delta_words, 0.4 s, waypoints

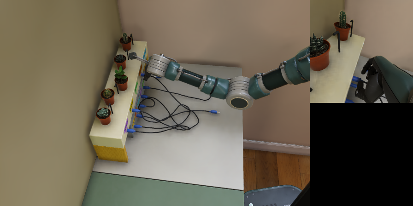R -91 997 939, -37 93 10, 25 0 97, 10, tips 17 30 106, 18 65 108, 6 43 70, -10 41 60, -22 40 55. Base. Camera 1134, -4 79 61, 100 5 0

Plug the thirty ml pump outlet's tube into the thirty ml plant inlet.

R right 44 down 12 away 76 ccw 6 tipleft 2 open 4t501497500i500501500m500500504r500499506l501499504 B500500499
